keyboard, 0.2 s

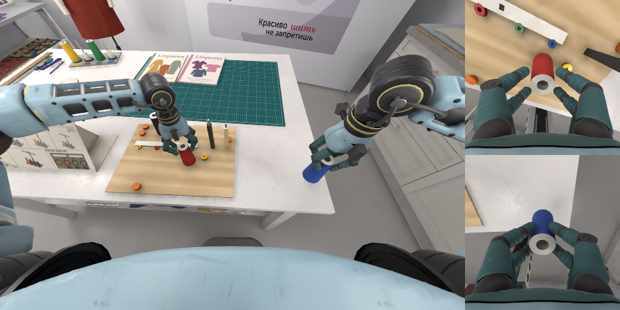R 248 362 211, 0 100 0, 100 0 -9, 17, tips 19 -16 131, 19 17 131, -19 18 130, -19 -19 131. L -178 451 324, 0 100 0, 94 0 34, 38, tips 18 27 131, 19 -27 131, -19 -27 131, -19 27 131. Base. Head 0 57. Camera 557, 0 84 54, 100 0 0

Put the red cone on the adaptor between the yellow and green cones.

R> x15 L> f4
